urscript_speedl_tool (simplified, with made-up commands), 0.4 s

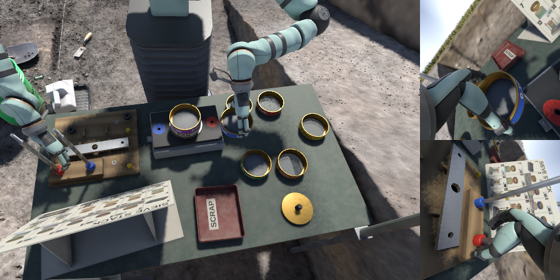R -456 791 326, -20 93 -29, 82 0 -57, 55, tips 13 6 104, 17 74 105, 4 73 105. L 119 712 439, 0 100 0, -23 0 97, 81, tips 14 18 99, 18 -95 101, 3 -94 102. Base. Camera 1587, 4 89 46, 100 -4 0

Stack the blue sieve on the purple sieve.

right: speedl(in_tool([0.000, -0.001, 0.001, 0.00, 0.00, 0.00]), a=5)
right: rq_move(80)
right: set_thumb([0.000, 0.000, 0.000])
right: set_index([0.000, 0.000, 0.000])
right: set_middle([0.000, 0.000, 0.000])
left: speedl(in_tool([0.203, 0.084, -0.044, -0.01, 0.00, 0.27]), a=5)
left: rq_move(0)
left: set_thumb([-0.002, 0.001, 0.000])
left: set_index([0.000, 0.000, 0.000])
left: set_middle([0.000, 0.000, 0.000])
set_base([0.000, 0.000, 0.000])
